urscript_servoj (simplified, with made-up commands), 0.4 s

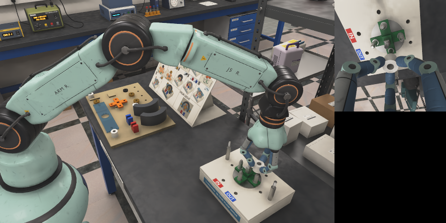R joints 48 47 62 5 67 10, 420 -475 150, 0 1 -100, 50 -87 -1, 21, tips 0 -18 146, 17 9 146, -16 9 146. Torso joints 302. Base. Camera -112 -650 691, 58 58 -58, 70 -72 -3
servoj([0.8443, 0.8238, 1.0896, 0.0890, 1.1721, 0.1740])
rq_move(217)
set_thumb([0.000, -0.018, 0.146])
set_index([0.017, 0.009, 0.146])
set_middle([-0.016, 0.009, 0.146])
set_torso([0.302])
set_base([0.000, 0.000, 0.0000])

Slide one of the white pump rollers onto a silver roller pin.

servoj([0.8406, 0.8316, 1.1018, 0.0822, 1.1420, 0.1777])
rq_move(244)
set_thumb([0.000, -0.006, 0.140])
set_index([0.001, 0.001, 0.137])
set_middle([0.000, -0.001, 0.138])
set_base([0.000, 0.000, -0.0002])
